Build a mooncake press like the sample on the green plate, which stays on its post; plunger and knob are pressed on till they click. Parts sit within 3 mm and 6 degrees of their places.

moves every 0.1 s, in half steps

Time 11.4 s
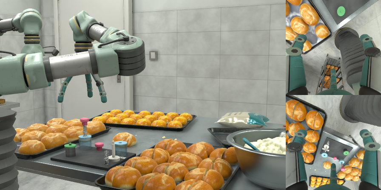C508 R455539552500600500418500557142t500418647i571541647m429541647e492503497 L396532608500600500582500443142t500582647i571459647m429459647e329482627

R498498500 L496498499
B501501506
B504503521
B507506539
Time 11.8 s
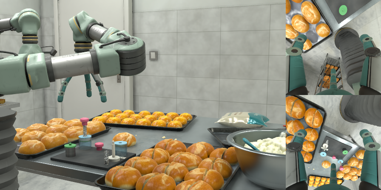C508 R453539556500600500416499554142t500418647i571541647m429541647e492503501 L393531610499600500584501446142t500582647i571459647m429459647e326482627

B510509552
B511510556
R494496501 B510509549
B506506534
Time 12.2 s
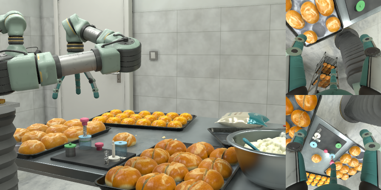C508 R443539578500600499409500541142t500418647i571541647m429541647e490503527 L374532623500600499592500460142t500582647i571459647m429459647e307483627

B502502515
hold
hold
L505498497
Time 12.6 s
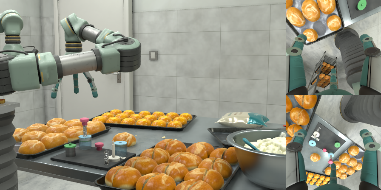C508 R442539577500600500408500540142t500418647i571541647m429541647e489503531 L374531621500600500592500461142t500582647i571459647m429459647e304482627

hold
hold
hold
hold
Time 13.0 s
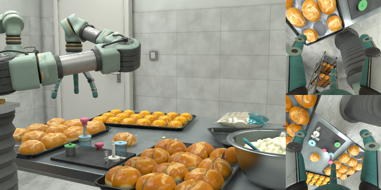C508 R442539578500600500408500540142t500418647i571541647m429541647e489503531 L373532622500600500592500461142t500582647i571459647m429459647e304482627

hold
hold
hold
hold
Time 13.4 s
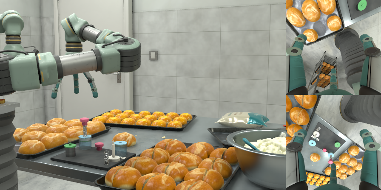C508 R442539578500600500408500540142t500418647i571541647m429541647e489503531 L374532622500600500592500461142t500582647i571459647m429459647e304482627

hold
R498500500t500501500i499500500m501500500
R508508503500494500500t500509500i492496500m508496500
R519518509500486500500t500512500i490494500m510494500
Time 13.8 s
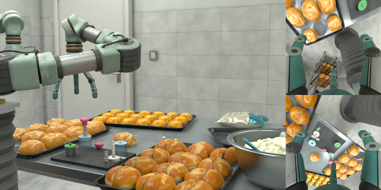C508 R443540578500600500408500539135t500424647i565538647m435538647e489503531 L374532622500600500592500461142t500582647i571459647m429459647e304482627

R536534517500474500500t500511500i491494500m509494500
R547546525500464500500t500507499i491495499m509495499
R552552528500456500500t500506500i491495500m509495500
R552554528500454500500t500505500i491495500m509495500
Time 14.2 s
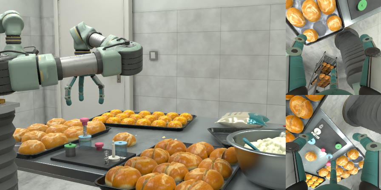C508 R450547582499600499402499520110t500435647i554531647m446531647e490506528 L374532622500600500592500461142t500582647i571459647m429459647e304482627

R550552528502452498500t500506500i490494500m510494500
R549552525502452498500t500507500i490494500m510494500
R547550525502452498500t500508500i490494500m510494500
R547550525500452500500t500508500i490494500m510494500
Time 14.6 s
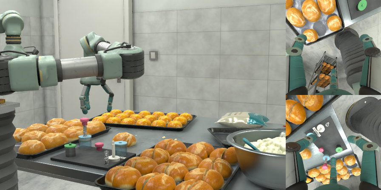C508 R458556586500600500400500494085t500444647i542524647m458524647e492509526 L374532622500600500592500461142t500582647i571459647m429459647e304482627

R545550525500452500500t500508500i490494500m510494500
R547552525500452500500t500508500i490494500m510494500
R547554527502452498500t500509500i489494500m511494500
R548558527502452498500t500512500i489494500m511494500
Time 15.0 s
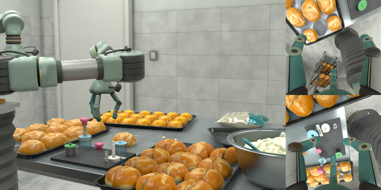C508 R466564591499600500405499469059t500455647i529517647m471517647e492512526 L374532622500600500592500461142t500582647i571459647m429459647e304482627

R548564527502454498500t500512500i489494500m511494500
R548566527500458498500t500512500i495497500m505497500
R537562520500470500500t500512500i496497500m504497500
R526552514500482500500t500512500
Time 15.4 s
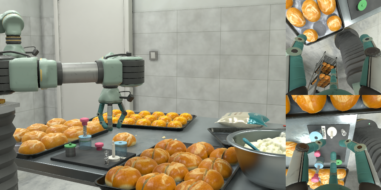C508 R473575595500600500414500449036t500471647i522512647m478512647e492516527 L374532622500600500592500461142t500582647i571459647m429459647e304482627

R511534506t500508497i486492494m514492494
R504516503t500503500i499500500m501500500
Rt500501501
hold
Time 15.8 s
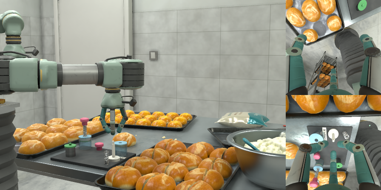C508 R475578596500600500415499448028t500476647i519511646m481511646e491518527 L374532622500600500592500461142t500582647i571459647m429459647e304482627

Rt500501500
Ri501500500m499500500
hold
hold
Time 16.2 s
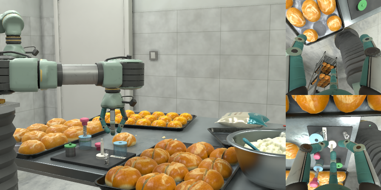C508 R475578596500600500415500448029t500477647i520511647m480511647e491518527 L374532622500600500592500461142t500582647i571459647m429459647e304482627

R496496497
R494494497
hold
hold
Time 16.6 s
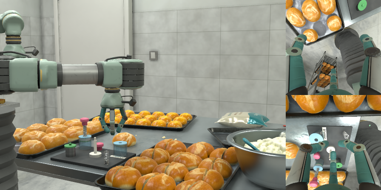C508 R474578596500600500415500448029t500477647i520511647m480511647e491518527 L374532622500600500592500461142t500582647i571459647m429459647e304482627

hold
hold
R494496513500504500500
R492494529500508500500
R478492555500516498500
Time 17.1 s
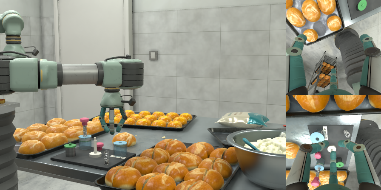C508 R474578598499600500414499450029t500477647i520511647m480511647e491518529 L374532622500600500592500461142t500582647i571459647m429459647e304482627

R461492571500524498500
R433492573500530498500
R414494560500534500500
R408498537502530500500
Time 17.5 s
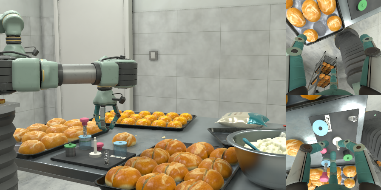C508 R464577609500600500407500464029t500477647i520511647m480511647e486518540 L374532622500600500592500461142t500582647i571459647m429459647e304482627

R417502516502524500500
R441514503
R466528497
R482544497
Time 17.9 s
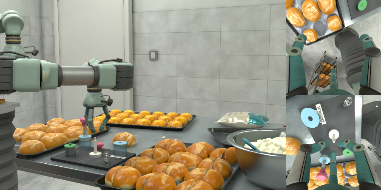C508 R455580610500600500404500471029t500477647i520511647m480511647e483521545 L373532622500600500592500461142t500582647i571459647m429459647e304482627

R492556497
R496562499
R498564498
R498566498
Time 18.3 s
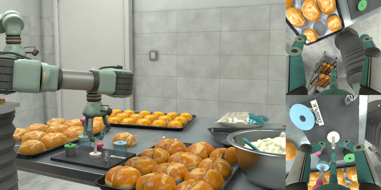C508 R455590610500600500404500471029t500477647i520511647m480511647e483527545 L374532622500600500592500461142t500582647i571459647m429459647e304482627

R498564498
R498560498
R498550498
R498532498
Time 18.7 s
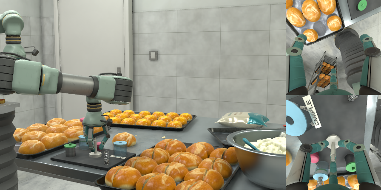C508 R455600610500600500404500472029t500477647i520511647m480511647e482533545 L374532622500600500592500461142t500582647i571459647m429459647e304482627

R498516500
hold
hold
R498498498
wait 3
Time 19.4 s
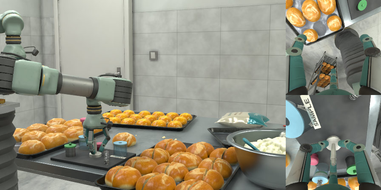C508 R455601610500600500404500471029t500477647i520511647m480511647e481534545 L374532622500600500592500461142t500582647i571459647m429459647e304482627

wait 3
Rt500505500i495498500m505498500
hold
Rt500505500i495497500m505497500
Rt500505500i495497500m505497500
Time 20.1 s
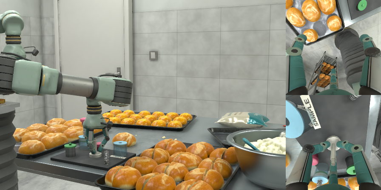C508 R455601610500600500404500471018t500483647i515509647m485509647e482534545 L374532622500600500592500461142t500582647i571459647m429459647e304482627

Rt500505500i495497500m505497500
Rt500505500i495497500m505497500
Rt500505500i495497500m505497500
Rt500501500i499499500m505497500
